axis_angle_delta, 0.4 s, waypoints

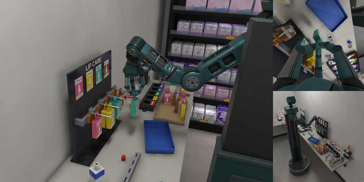R 56 500 270, 0 -8 -100, -87 -50 4, 0, tips 0 -7 152, 9 5 152, -7 4 152. Base. Camera -861 231 708, 88 25 -41, 29 -96 5

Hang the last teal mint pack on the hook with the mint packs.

position: -0.4 0.0 0.0; rotation: 0.04 -0.99 0.11 0.2; gripper: 0.0; thumb: 0.1 0.7 -0.4; index: -1.3 -0.9 -0.8; middle: 1.0 -0.2 -0.5
base: 0.0 0.0 0.1
